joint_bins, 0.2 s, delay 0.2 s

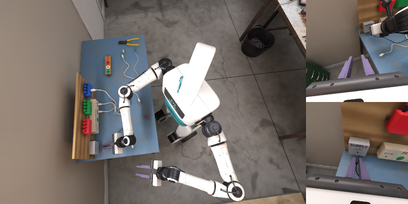R joints 83 2 -95 71 -146 88 98, 663 -43 825, 71 -32 -63, -41 -91 0, 12. L joints 87 75 -88 124 -107 42 21, 526 214 895, 63 -43 -64, -56 -83 0, 34. Torso joints 242. Base. Camera 405 216 1949, -17 -31 -94, -86 52 -2

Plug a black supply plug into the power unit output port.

128 128 128 123 128 124 125 0 128 128 128 128 128 128 128 67 128 128 128 128
